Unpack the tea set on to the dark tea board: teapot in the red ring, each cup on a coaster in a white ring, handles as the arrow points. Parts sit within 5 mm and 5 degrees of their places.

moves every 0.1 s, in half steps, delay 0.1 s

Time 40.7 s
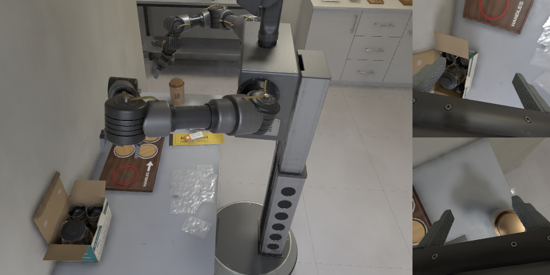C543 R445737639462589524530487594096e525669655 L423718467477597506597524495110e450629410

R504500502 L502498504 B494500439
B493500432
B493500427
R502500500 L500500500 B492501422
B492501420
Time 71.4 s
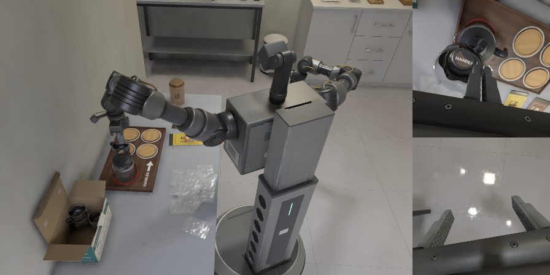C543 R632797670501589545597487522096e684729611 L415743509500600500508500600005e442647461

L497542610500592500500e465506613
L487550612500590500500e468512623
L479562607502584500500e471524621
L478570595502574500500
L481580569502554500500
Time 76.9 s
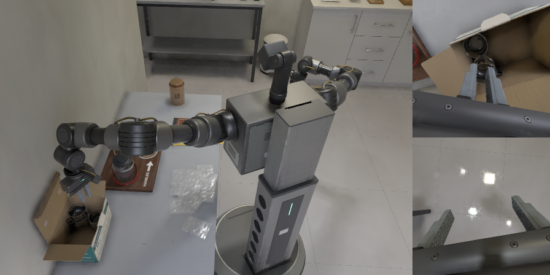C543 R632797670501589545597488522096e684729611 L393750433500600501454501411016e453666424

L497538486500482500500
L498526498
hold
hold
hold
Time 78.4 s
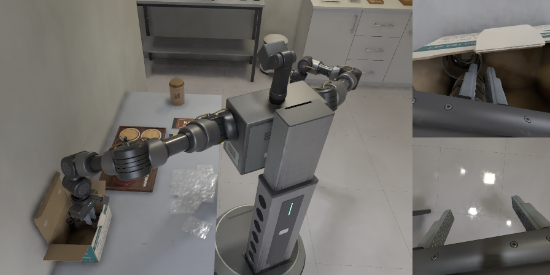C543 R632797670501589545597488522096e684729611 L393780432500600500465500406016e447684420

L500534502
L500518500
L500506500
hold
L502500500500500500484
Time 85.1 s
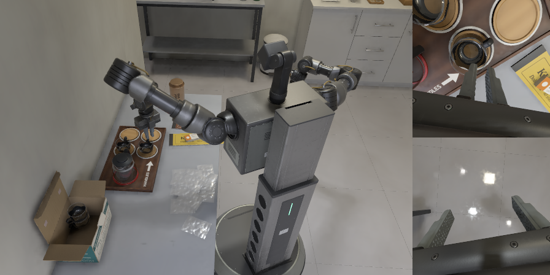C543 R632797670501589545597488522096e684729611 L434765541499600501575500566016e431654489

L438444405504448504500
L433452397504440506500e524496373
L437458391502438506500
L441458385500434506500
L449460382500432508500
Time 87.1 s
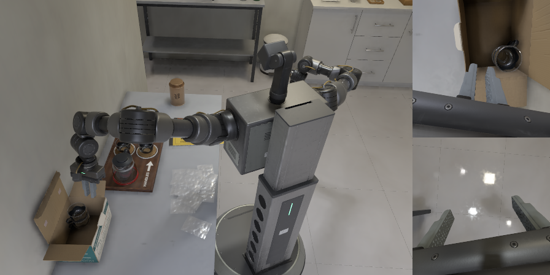C543 R632797670501589545597487522096e684729611 L394751435495597476403500523016e450660431

L488526497
hold
hold
L500500502500500500500
hold
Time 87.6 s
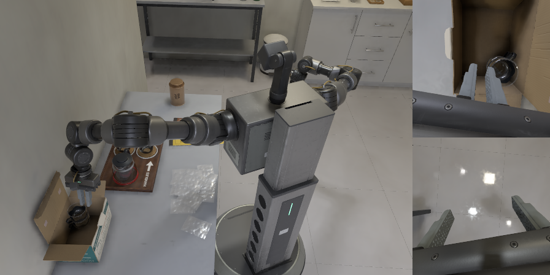C543 R632797670501589545597488522096e684729611 L392756434495597475402500519016e447662432

L496510504
L490526506
L482546509
L473562511
L473566511
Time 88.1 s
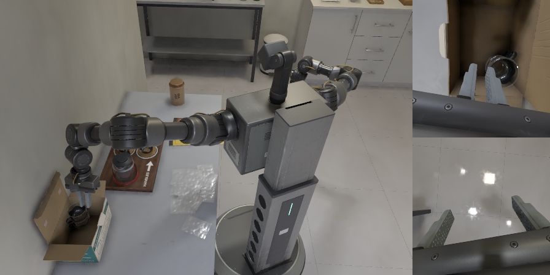C543 R632797670501589545597488522096e684729611 L389762436495597475402500519016e442668433

L480558509
L488546505
L494538504
L498526502
hold
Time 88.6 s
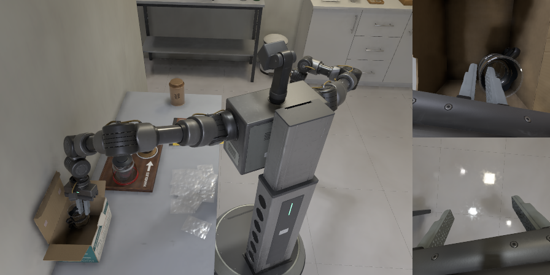C543 R632797670501589545597488522096e684729611 L386776437495597475402500519016e437676435

L500502500
hold
L502500500500500500484
L500500500
hold
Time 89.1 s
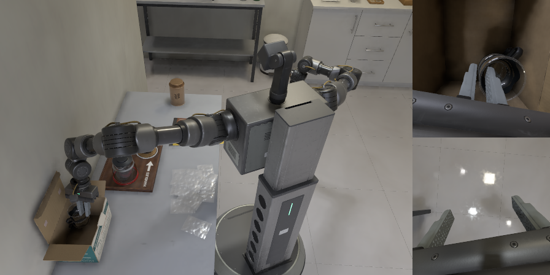C543 R632797670501589545597488522096e684729611 L386776437495597475402500519015e437676435

hold
hold
hold
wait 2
L504476498
L508448496
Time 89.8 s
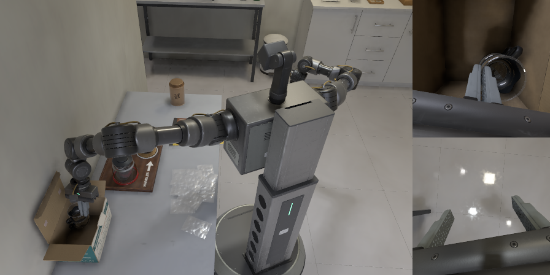C543 R632797670501589545597487522096e684729611 L385776437495597475402500519005e437675435

L520416491
L531398489
L538394500500502500500
L543402516500506498500
L546428550500514498500
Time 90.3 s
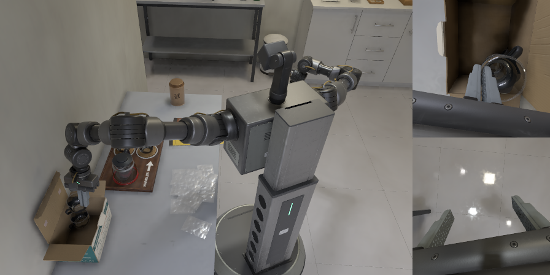C543 R632797670501589545597487522096e684729611 L392754437494597475402500520005e449659433

L546456584500522500500e525454519
L543482608500526500500e506460536
L543494620500530498500e492472544
L538502626500538498500e480486541
L532506628502550498500e474494543
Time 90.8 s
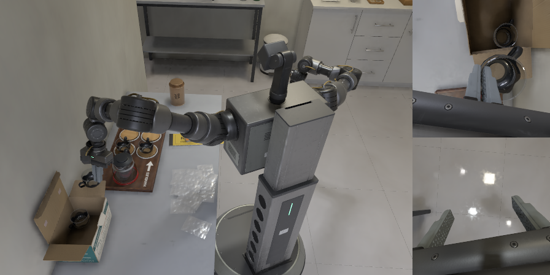C543 R632797670501589545597487522096e684729611 L403745460489596475409500541005e450651441

L522508629502562498500
L514510627502570500500
L509510613502570500500
L502508592502564500500
L497508576502558500500
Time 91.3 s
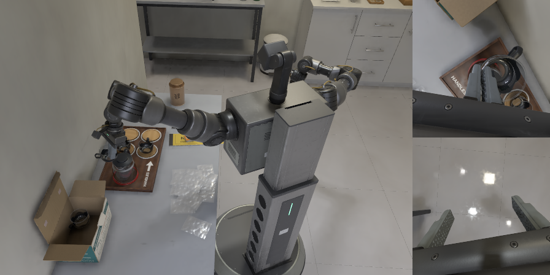C543 R632797670501589545597487522096e684729611 L407747491479596485444501583005e442651452

L495508574502556500500
L490510588502566500500e467526529
L487514608500578498500
L482516621500586500500
L480518627502590500500
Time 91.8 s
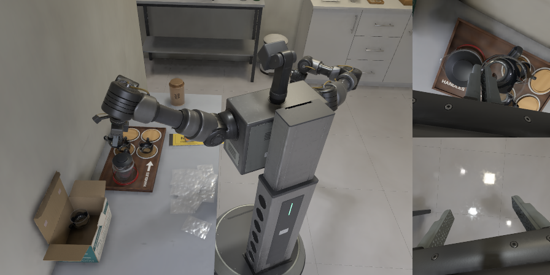C543 R632797670501589545597487522096e684729611 L404750513475597499500501600005e434656462

L480520629502590500500
L480522629502588500500
L480524627502584500500
L480524629502584500500
L484532621502576500500
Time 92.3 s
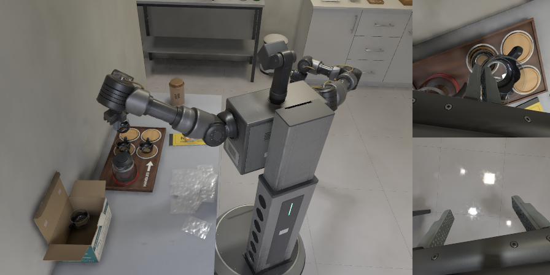C543 R632797670501589545597487522096e684729611 L399755546482597517570501572005e427661483

L487542612504570500500
L492562582502552500500
L495574556502536500500
L497568528502520500500
L497550512
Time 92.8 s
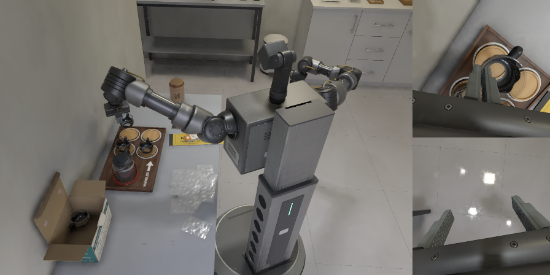C543 R632797670501589545597487522096e684729611 L396770568492597524595500531005e424669503

L500526500
L500510498
hold
hold
L502516498500502500500
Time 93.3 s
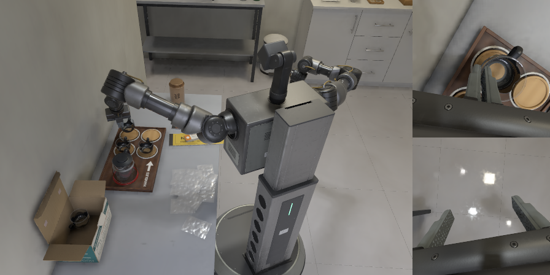C543 R632797670501589545597488522096e684729611 L396775569492597525596500529005e423672504

L502530496500506500500
L502534496
L500528498500502500511
hold
L500504500
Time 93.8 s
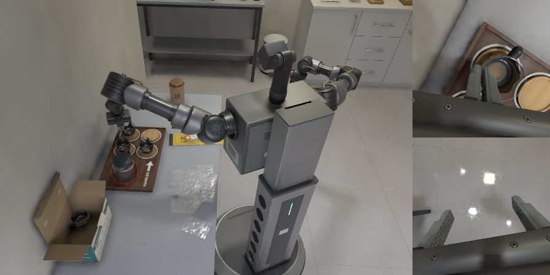C543 R632797670501589545597487522096e684729611 L396782568493597525596500527005e421675505

hold
hold
hold
L500476498500498500500
L502450490500496500500
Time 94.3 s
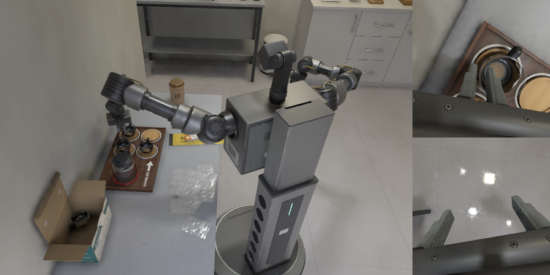C543 R632797670501589545597487522096e684729611 L396780568493597525596500527016e422674504

L503428470498484498500
L507422442496470498500
L510432412494452498500
L515448389492440496500
L518464375490432494500
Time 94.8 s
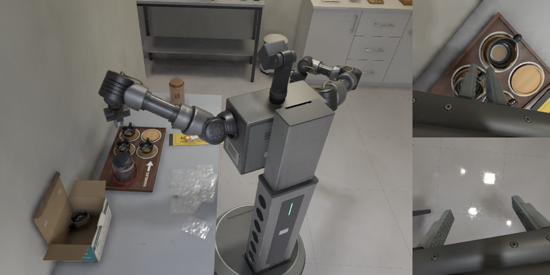C543 R632797670501589545597488522096e684729611 L398763552488597519584499555016e425664487

L520472371490428494500
L520474369490426494500e518488407
L520474369492426492500e526486407
L520474369494424490500
L518476369494422490500
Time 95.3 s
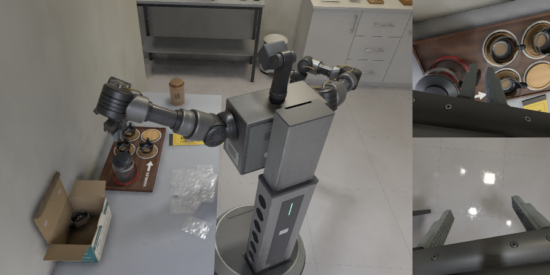C543 R632797670501589545597488522096e684729611 L404756519487599506534499594016e430662462

L516478375494422490500
L511480384496426490500
L508484406498438490500
L506486422498450492500
L502488420500446492500
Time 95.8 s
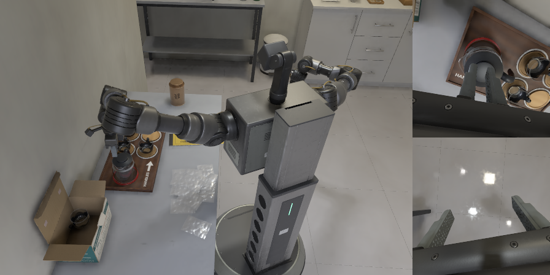C543 R632797670501589545597488522096e684729611 L407752493495600499477500597016e440659444

L500486408502436492500
L495484394504424492500
L489484383504416490500
L481488383506412490500
L473492387508410492500
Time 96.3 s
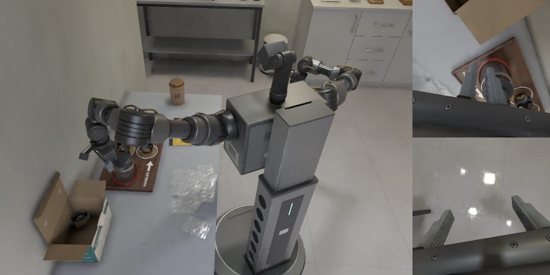C543 R632797670501589545597488522096e684729611 L406748466502600503421500561016e452659429

L465494390508410494500
L459500392510412496500
L452514404508420498500
L451530424508434500500
L462540456504460500500
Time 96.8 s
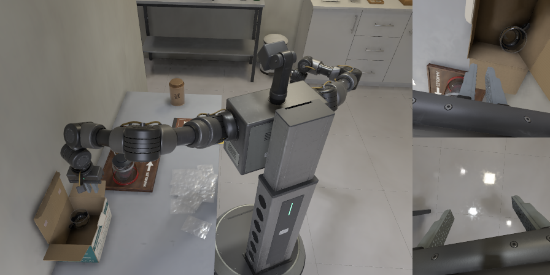C543 R632797670501589545597488522096e684729611 L396750441500599513400501493016e456667420

L475540485500482500500
L488526499
hold
L502500500500500502500
hold
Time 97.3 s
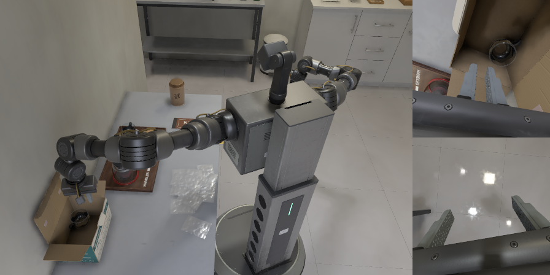C543 R632797670501589545597488522096e684729611 L392756439498599514401500485016e454671420

L500500500
L496510502
L492526504
L488548505
L482566509
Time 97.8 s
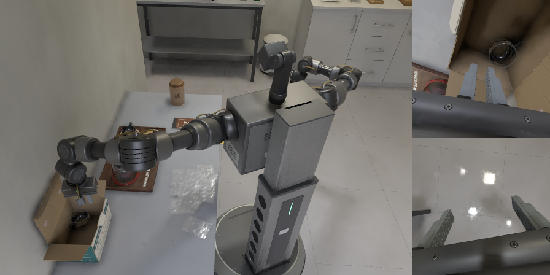C543 R632797670501589545597488522096e684729611 L391761439498599514401500485016e452674420

L480576509
L480580509
L484572507
L488560507
L492546504
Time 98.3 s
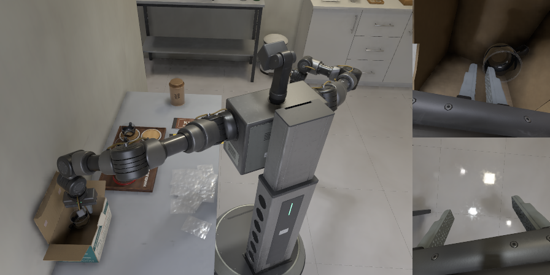C543 R632797670501589545597488522096e684729611 L386779441498599514401500485016e445685421

L494538502
L496526500
hold
hold
hold
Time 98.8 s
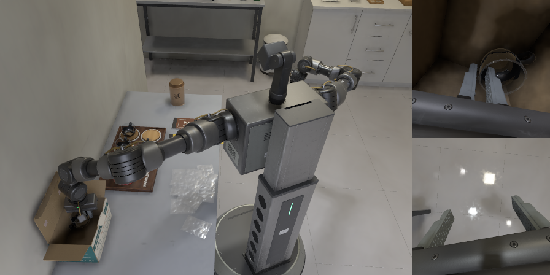C543 R632797670501589545597487522096e684729611 L385785442498599514401500485016e443688422

L502500500500500500485
hold
hold
hold
hold
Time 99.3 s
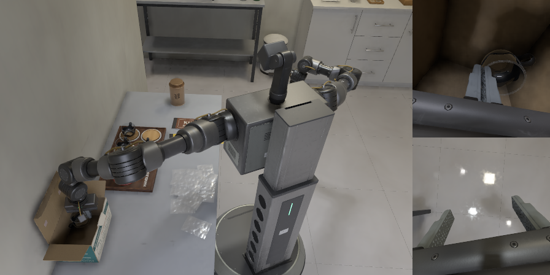C543 R632797670501589545597487522096e684729611 L386785442498599514401500485004e443688422

hold
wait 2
L502474498
L508446496
L516412493
L524390491
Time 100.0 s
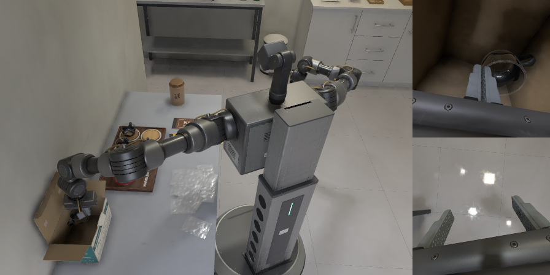C543 R632797670501589545597487522096e684729611 L387776441498599514401500485004e446683421

L531378489
L534380494502502500500
L539392514502512500500
L546414540500524500500
L555448575500538498500
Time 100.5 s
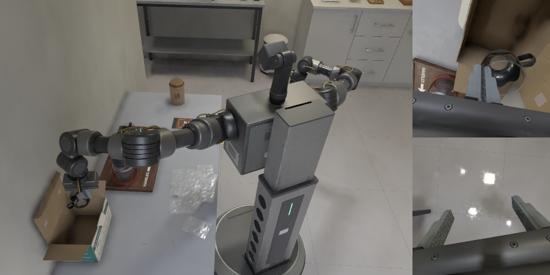C543 R632797670501589545597487522096e684729611 L396748443498599514400499493004e458665420

L558478601500548498500
L559496615500556498500
L559500621500560500500
L555504619502562500500
L551506622502566500500
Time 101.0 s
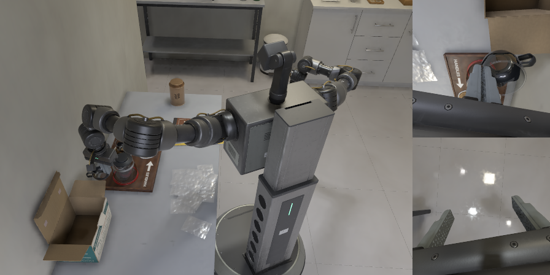C543 R632797670501589545597487522096e684729611 L411745471505599512408500540004e456661425

L545508618502568498500
L537510612502566498500
L528510591502556498500
L523508577502548500500
L520508579502550500500
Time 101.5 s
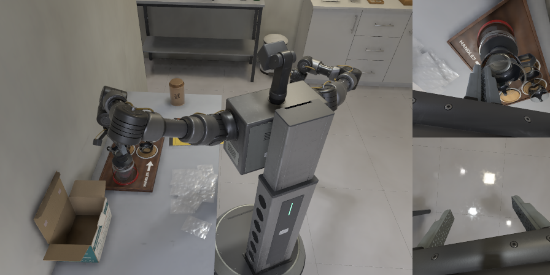C543 R632797670501589545597487522096e684729611 L419747497511599508441500581004e443661439

L520510589500560500500
L517514605500570500500
L517516617500578500500
L515520621502582500500
L513520621502582500500
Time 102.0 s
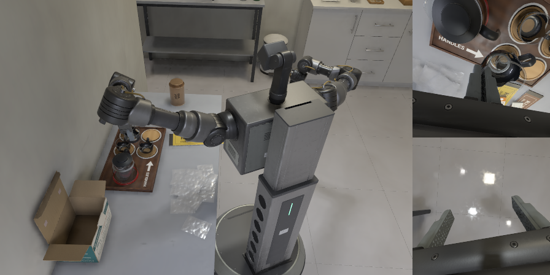C543 R632797670501589545597487522096e684729611 L423750523513599499499501600004e431659467

L510522623502584500500
L510524627502586500500
L508530625502582500500
L509538615502576500500e510520635
L508556592502562500500e495548606
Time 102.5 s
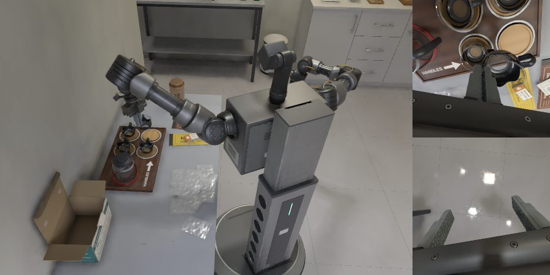C543 R632797670501589545597488522096e684729611 L425758554510599490566501575004e432657506

L503576564502542500500
L498574534502522500500
L497556516
L498530504
hold
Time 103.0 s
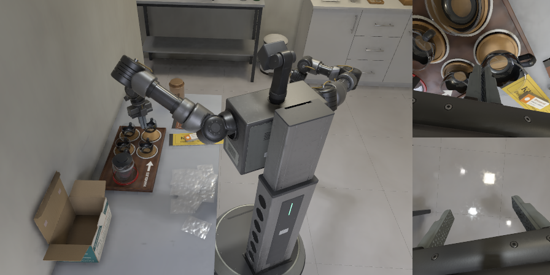C543 R632797670501589545597487522096e684729611 L426774563508599489580500560004e430667520

L498500500
hold
L500500500
L500506498
L502520498500494500500
L502532498500490500500
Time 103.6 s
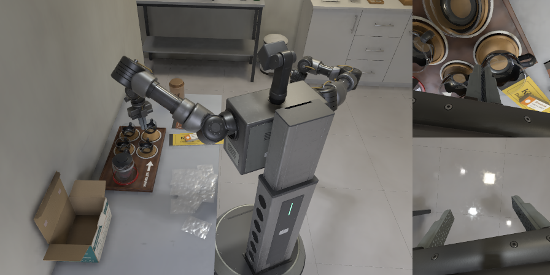C543 R632797670501589545597488522096e684729611 L426775563508599489579500561004e429668520

L500534498
L500526498500496500512
L500514500
hold
hold
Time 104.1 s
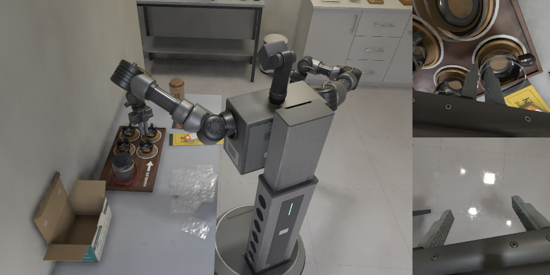C543 R632797670501589545597488522096e684729611 L426781563509599489576500565016e428672521

hold
hold
L502476498
L504450498502500500515
L522424499504500502500
L542414498508500506539
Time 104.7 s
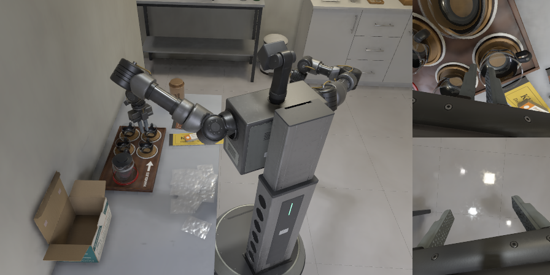C543 R632797670501589545597487522096e684729611 L427775563509599490576500565027e429666517

L566418499514500511500e514448453
L576428499517500515527e504466450
L564438503517500515500e506474462
L540442508517500515508e511472470
L516436507517500515500
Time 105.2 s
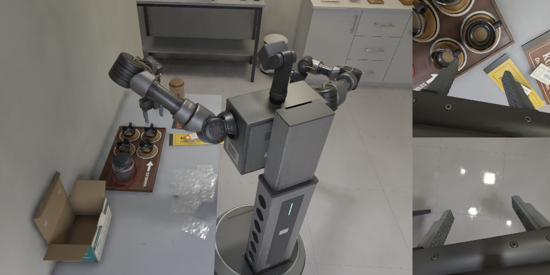C543 R632797670501589545597488522096e684729611 L442755563497600503576500565078e432656506

L504426504519500517500
L494432500519500515500
L490450498515500513500
L490472498
hold
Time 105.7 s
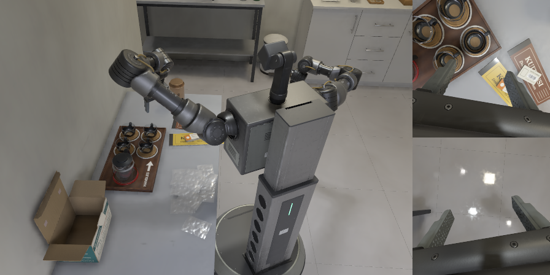C543 R632797670501589545597488522096e684729611 L442740564484597518576500565080e436649496

L500500502500500500500
hold
hold
hold
hold
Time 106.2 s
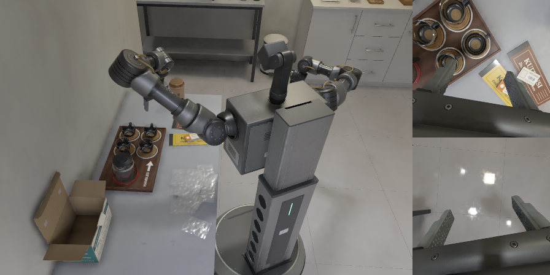C543 R632797670501589545597488522096e684729611 L442740564484597518576501565080e436649496

hold
hold
hold
hold
hold
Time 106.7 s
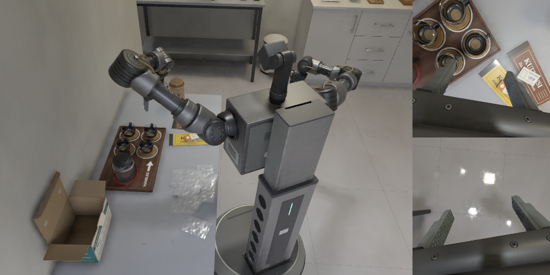C543 R632797670501589545597488522096e684729611 L442740564484597518576501565080e436649496

hold
hold
hold
hold
hold
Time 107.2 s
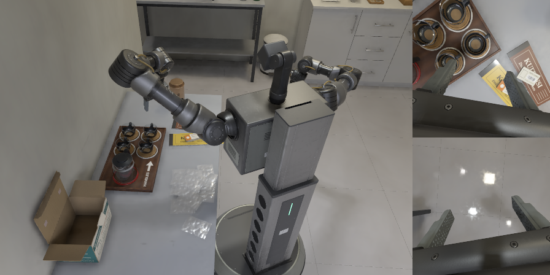C543 R632797670501589545597488522096e684729611 L442740564484597518576501565080e436649496

done
